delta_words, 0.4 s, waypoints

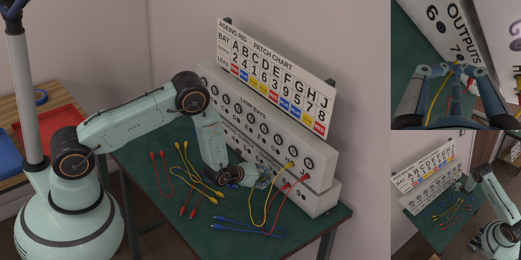R 255 1260 1303, 73 50 46, 67 -44 -60, 3, tips 0 -13 145, 2 1 142, -10 8 146. Base. Camera 2090, 0 63 78, 100 0 0

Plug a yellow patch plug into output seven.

R right 3 up 1 away 1 close 3t500512494i497498498m511487492
